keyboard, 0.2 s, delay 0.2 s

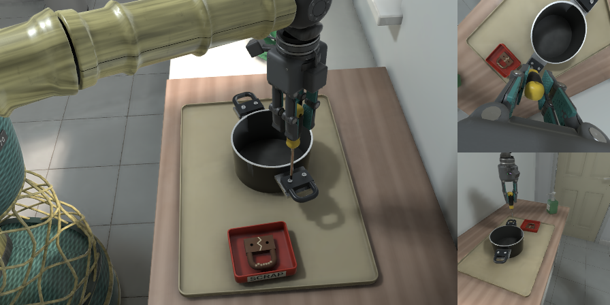R 80 597 626, 1 100 -1, 75 0 66, 27. Camera 836, -4 73 68, 100 5 0

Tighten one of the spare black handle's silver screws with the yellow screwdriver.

> a2 s1 q24 x9
